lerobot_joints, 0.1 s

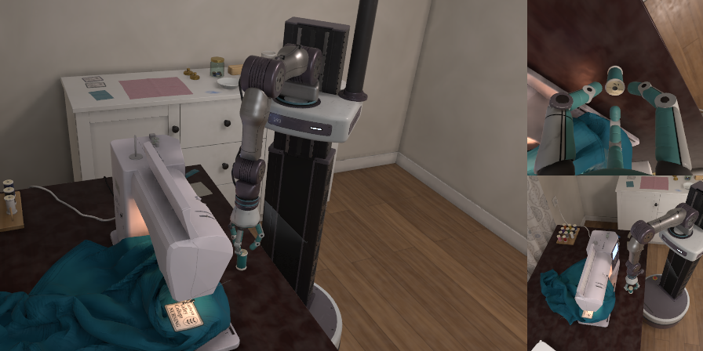R joints 2 75 102 0 -65, 406 -11 73, 4 0 -100, 45 89 2, 38, tips 0 -26 123, 22 13 123, -22 13 123. Torso joints 779. Camera 1460 361 898, -84 -26 -48, -34 94 8
{"j1.pos": 1.9, "j2.pos": 75.3, "j3.pos": 102.0, "j4.pos": 0.4, "j5.pos": -64.9, "grip.pos": 32, "thumb_x.pos": 0.0, "thumb_y.pos": -26.2, "thumb_z.pos": 123.1, "index_x.pos": 22.1, "index_y.pos": 12.8, "index_z.pos": 123.1, "middle_x.pos": -22.4, "middle_y.pos": 12.9, "middle_z.pos": 122.9, "t1.pos": 779.1}

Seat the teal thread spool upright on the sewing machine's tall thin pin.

{"j1.pos": 2.0, "j2.pos": 77.1, "j3.pos": 100.7, "j4.pos": -0.2, "j5.pos": -64.9, "grip.pos": 32, "thumb_x.pos": 0.0, "thumb_y.pos": -26.2, "thumb_z.pos": 123.1, "index_x.pos": 21.6, "index_y.pos": 13.0, "index_z.pos": 123.1, "middle_x.pos": -22.6, "middle_y.pos": 13.2, "middle_z.pos": 123.0, "t1.pos": 779.0}
